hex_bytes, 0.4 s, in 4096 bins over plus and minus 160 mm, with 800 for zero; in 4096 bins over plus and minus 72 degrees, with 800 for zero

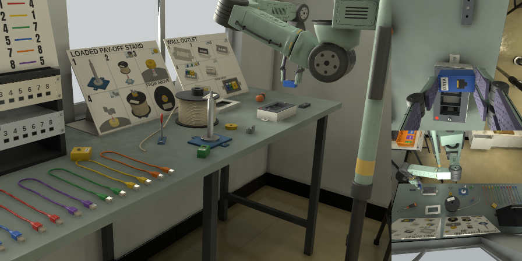R 373 327 1687, 0 100 1, 82 1 -57, 49. Base. Camera 464, 0 31 95, 100 -1 0

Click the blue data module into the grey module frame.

37C75F90F8047FD875AF7800800800
